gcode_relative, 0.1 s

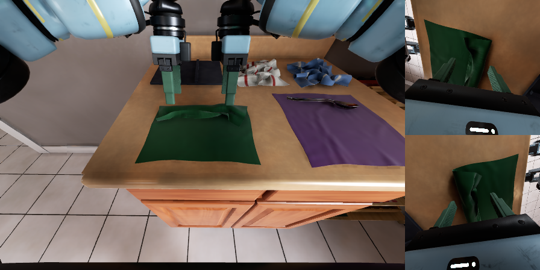R 547 -64 967, -25 0 -97, -97 3 25, 78. L 553 75 965, -25 3 -97, 97 -4 -25, 75. Base. Head 0 49. Camera 235 0 1160, 66 0 -75, 0 -100 0

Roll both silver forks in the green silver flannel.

T1 G91 G1 X-0.3 Y-0.2 Z-6.2 A0.5 B-1.7 C0.0 S65.9
T2 G91 G1 X1.2 Y-0.2 Z-6.2 A0.0 B-1.6 C0.0 S66.2
